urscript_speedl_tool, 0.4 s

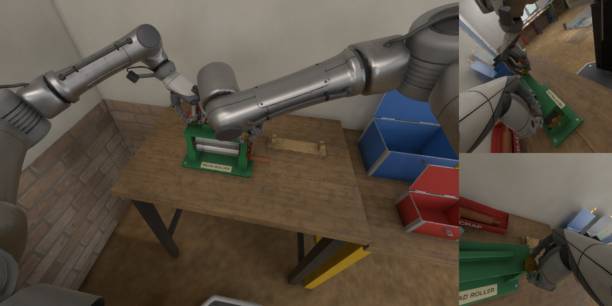R 51 409 441, 1 100 -1, 75 0 66, 15, tips 16 33 133, 26 75 136, 5 52 126, -11 47 60. L -128 413 524, 0 100 0, -93 0 36, 10, tips 16 -36 132, 23 -47 126, 6 -77 136, -13 -66 131. Base. Head 9 47. Camera 572, 0 74 68, 100 0 0

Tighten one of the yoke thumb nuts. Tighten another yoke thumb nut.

speedl(in_tool([0.000, -0.001, 0.000, 0.00, 0.00, 0.00]), a=5) # right
rq_move(161) # right
set_thumb([-0.003, -0.025, 0.003]) # right
set_index([0.000, 0.010, -0.002]) # right
set_middle([0.004, 0.065, 0.021]) # right
set_ring([0.000, -0.003, 0.016]) # right
speedl(in_tool([0.001, 0.001, 0.000, 0.00, 0.00, 0.00]), a=5) # left
rq_move(161) # left
set_thumb([-0.005, 0.028, 0.006]) # left
set_index([0.006, -0.076, 0.023]) # left
set_middle([0.001, -0.018, -0.002]) # left
set_ring([0.003, -0.029, -0.003]) # left
set_base([0.000, 0.000, 0.000])
set_head([0.00, 0.00])
